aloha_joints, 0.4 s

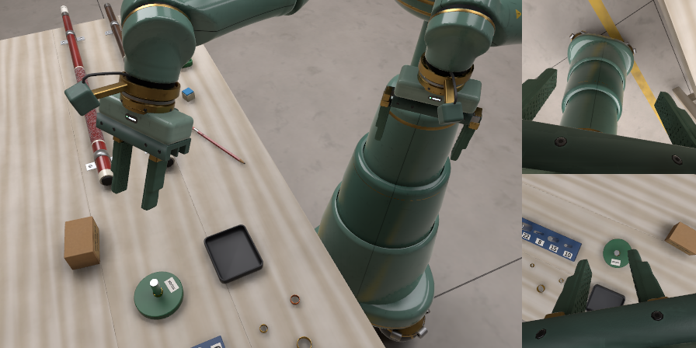R joints 33 -8 30 70 142 81 141, 574 -338 1124, 46 -8 -88, -17 -99 0, 42. L joints 8 -4 -45 93 47 -126 90, 285 -4 1071, 0 0 -100, 0 -100 0, 110. Torso joints 675. Camera 839 -50 1572, -60 -25 -76, -37 93 -1
[0.134, -0.065, -0.785, 1.623, 0.826, -2.200, 1.571, 1.00, 0.568, -0.142, 0.515, 1.217, 2.486, 1.408, 2.469, 0.38, 0.675]

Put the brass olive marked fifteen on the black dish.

[0.130, -0.069, -0.778, 1.633, 0.828, -2.215, 1.573, 1.00, 0.611, -0.208, 0.637, 1.224, 2.414, 1.386, 2.391, 0.38, 0.656]
